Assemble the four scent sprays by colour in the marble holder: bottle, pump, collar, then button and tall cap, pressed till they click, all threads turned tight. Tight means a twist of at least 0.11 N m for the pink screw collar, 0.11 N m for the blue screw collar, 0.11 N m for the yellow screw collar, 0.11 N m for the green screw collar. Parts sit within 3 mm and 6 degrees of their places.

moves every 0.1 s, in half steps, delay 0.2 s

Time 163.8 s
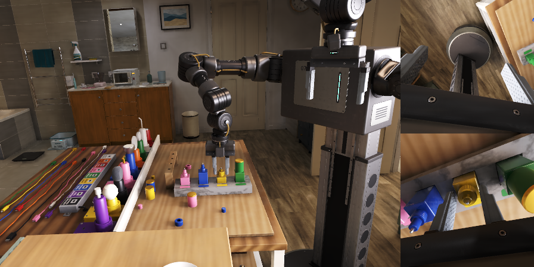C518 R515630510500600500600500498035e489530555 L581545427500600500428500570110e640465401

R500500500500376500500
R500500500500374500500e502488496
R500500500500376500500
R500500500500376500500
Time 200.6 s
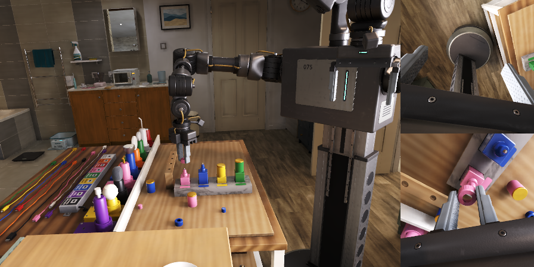C518 R479617513500600501571500430026e483525568 L594545421500600500420500560110e655464402

hold
hold
hold
hold
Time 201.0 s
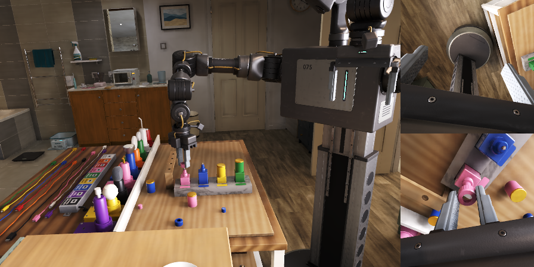C518 R479620510500600500573500432026e482527565 L594545422500600500420500560110e655464402

R500512500500488500500
R500524500500476500500
R500532500500470500500
R500530500500472500500
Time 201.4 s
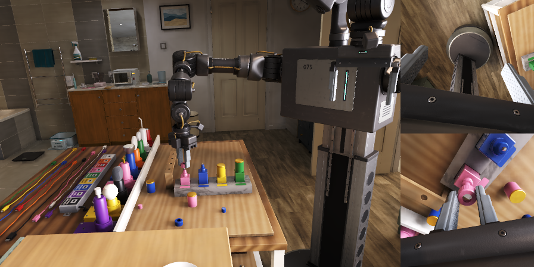C518 R479621510500600500576500435026e482527565 L594545422500600500420500560110e655464402

R500528500500474500500
R500524500500476500500
R500516500500484500500
R500508502500500500500
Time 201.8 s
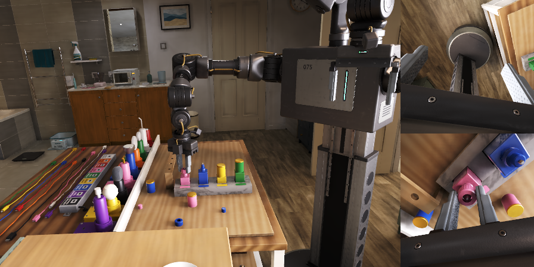C518 R479627510500600500587500450026e482530564 L594545422500600500420500560110e655464402

R500502500500542502500e500500502
R500502500500584502500
R500502500500612500500
R500502500500620500500
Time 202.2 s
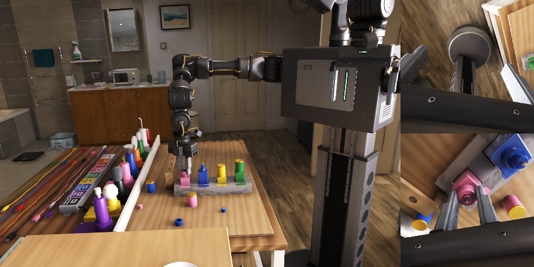C518 R479628510500600500581500441026e482531564 L594545422500600500420500560110e655464402

R500502500500622500500e500514502
R500502500500622500500
R500502500500622500500
R500502500500622500500
